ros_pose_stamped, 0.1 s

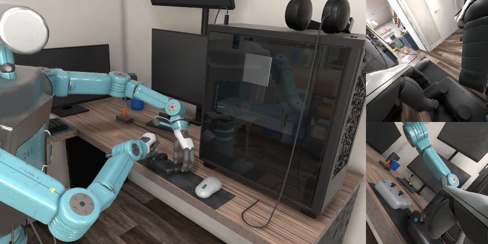R 512 193 69, 24 53 -81, 33 74 59, 0, tips 21 44 81, 17 48 124, 6 44 74. L 621 173 28, -12 -15 -98, -59 81 -5, 35, tips 15 -19 125, 21 -69 126, 4 -69 127. Camera 575 -824 602, 4 93 -37, 100 -3 4
right_pose: {position: {x: 0.5122, y: 0.1933, z: 0.0686}, orientation: {x: 0.200, y: 0.930, z: 0.301, w: 0.065}}
right_gripper: {position: 0.0000}
right_thumb: {thumb_x: 0.0209, thumb_y: 0.0439, thumb_z: 0.0805}
right_index: {index_x: 0.0172, index_y: 0.0478, index_z: 0.1244}
right_middle: {middle_x: 0.0062, middle_y: 0.0436, middle_z: 0.0744}
left_pose: {position: {x: 0.6207, y: 0.1733, z: 0.0278}, orientation: {x: 0.306, y: -0.947, z: 0.055, w: 0.083}}
left_gripper: {position: 0.0355}
left_thumb: {thumb_x: 0.0151, thumb_y: -0.0187, thumb_z: 0.1253}
left_index: {index_x: 0.0213, index_y: -0.0692, index_z: 0.1264}
left_middle: {middle_x: 0.0042, middle_y: -0.0693, middle_z: 0.1268}

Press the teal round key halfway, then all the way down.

right_pose: {position: {x: 0.5124, y: 0.1963, z: 0.0656}, orientation: {x: 0.200, y: 0.930, z: 0.302, w: 0.065}}
right_thumb: {thumb_x: 0.0208, thumb_y: 0.0438, thumb_z: 0.0805}
right_index: {index_x: 0.0168, index_y: 0.0476, index_z: 0.1250}
right_middle: {middle_x: 0.0063, middle_y: 0.0431, middle_z: 0.0748}
left_pose: {position: {x: 0.6201, y: 0.1740, z: 0.0269}, orientation: {x: 0.306, y: -0.947, z: 0.054, w: 0.084}}
left_gripper: {position: 0.0192}
left_thumb: {thumb_x: 0.0181, thumb_y: -0.0487, thumb_z: 0.1153}
left_index: {index_x: 0.0203, index_y: -0.0532, index_z: 0.1194}
left_middle: {middle_x: 0.0042, middle_y: -0.0623, middle_z: 0.1218}
